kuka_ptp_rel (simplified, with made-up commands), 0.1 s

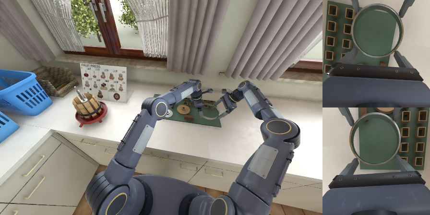R joints 24 61 38 38 -28 89 -96, 638 -281 91, -4 41 -91, 100 9 0, 110. L joints -24 76 13 32 -10 70 -55, 627 -163 88, 3 -41 -91, -100 -9 0, 110. Torso joints 582. Base. Head 11 46. Camera 55 13 663, 68 13 -72, 19 -98 0

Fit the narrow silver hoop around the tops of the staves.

R: PTP_REL {A1 0.85, A2 -3.06, A3 0.61, A4 3.16, A5 0.95, A6 0.19, A7 1.18}
L: PTP_REL {A1 -0.56, A2 -3.19, A3 0.06, A4 3.23, A5 0.13, A6 -0.04, A7 1.24}
